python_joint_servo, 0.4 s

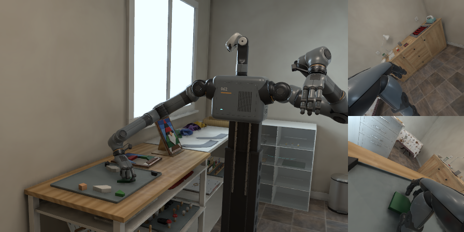R joints 2 59 -12 74 101 -66 -85, 439 -481 16, 0 0 -100, 44 90 0, 29, tips 17 15 108, 27 78 109, 6 44 75, -13 40 66. L joints 11 73 23 129 74 -97 34, 479 371 476, 0 0 -100, -100 0 0, 96, tips 17 13 122, 29 -106 123, 6 -107 125, -18 -107 121. Torso joints 784. Base. Camera 1663 438 603, -87 -46 -15, -47 88 3
right.servo_j([0.038, 1.036, -0.213, 1.293, 1.756, -1.153, -1.483])
right.gripper.move(0.029)
right.move_thumb(0.017, 0.015, 0.108)
right.move_index(0.027, 0.078, 0.109)
right.move_middle(0.006, 0.044, 0.075)
right.move_ring(-0.013, 0.040, 0.066)
left.servo_j([0.200, 1.272, 0.402, 2.250, 1.292, -1.701, 0.587])
left.gripper.move(0.096)
left.move_thumb(0.017, 0.013, 0.122)
left.move_index(0.029, -0.106, 0.123)
left.move_middle(0.006, -0.107, 0.125)
left.move_ring(-0.018, -0.107, 0.121)
torso.move(0.784)
base.move(0.000, 0.000, 0.000)

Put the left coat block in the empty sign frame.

right.servo_j([0.048, 1.046, -0.239, 1.282, 1.777, -1.138, -1.493])
right.move_index(0.026, 0.078, 0.109)
right.move_middle(0.006, 0.044, 0.074)
right.move_ring(-0.013, 0.040, 0.065)
